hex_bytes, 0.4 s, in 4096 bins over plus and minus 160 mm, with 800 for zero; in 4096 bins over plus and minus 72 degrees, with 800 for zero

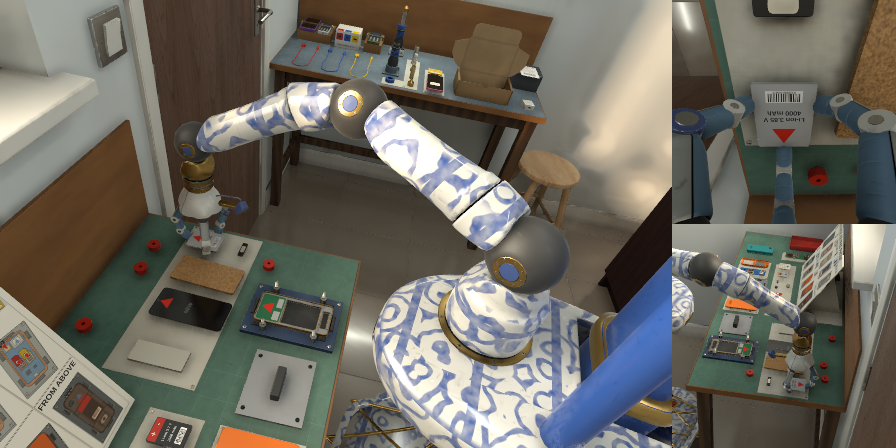R -209 719 713, 0 100 -1, -65 -1 -76, 61, tips 0 -39 146, 33 20 146, -32 19 146. Base. Camera 737, 9 66 74, 99 -13 0

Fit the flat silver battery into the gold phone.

7FE80275B800800800AD4800800800800800800800800800800800800
